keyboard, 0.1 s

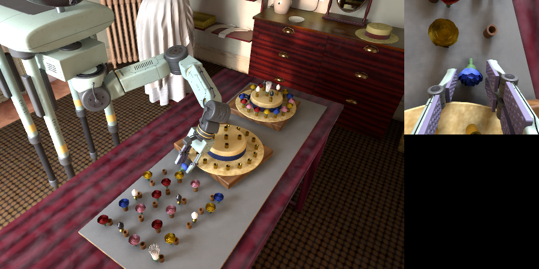R -53 789 800, -44 89 -10, -63 -23 74, 40. Base. Camera 1639, 1 63 78, 100 -1 0

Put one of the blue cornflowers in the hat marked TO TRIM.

> x18
